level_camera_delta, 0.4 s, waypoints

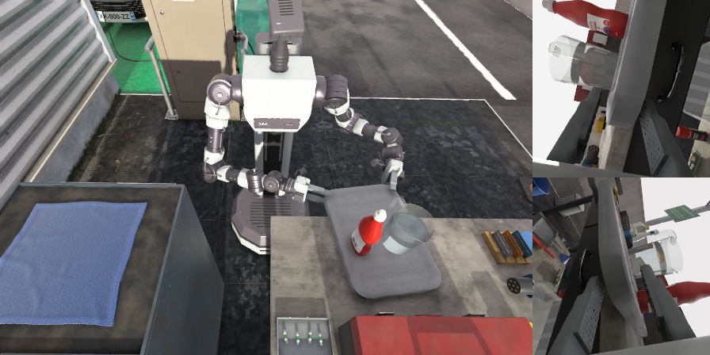R 253 840 551, 94 0 -35, 0 -100 0, 46. L 492 841 572, -34 0 -94, 0 100 0, 46. Camera 1753, 1 79 61, 100 -1 0

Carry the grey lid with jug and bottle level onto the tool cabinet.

R501500465500544500500 L505501470500558500500
